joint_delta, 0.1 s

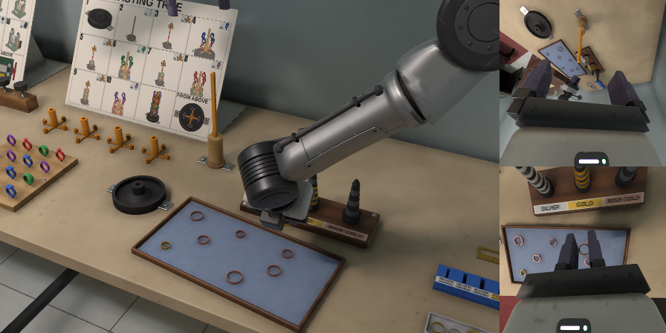R joints -20 46 -84 95 -59 -64 -58, 6 -256 95, 58 -2 -81, -3 -100 0, 19. L joints 23 20 -62 118 46 -102 117, 279 14 319, -20 -18 -96, 67 -74 0, 94. Torso joints 728. Base. Camera -669 -430 670, 77 27 -57, 34 -94 0

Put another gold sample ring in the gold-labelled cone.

R529537516573551505445497 L501500500501501499501500 B500500500
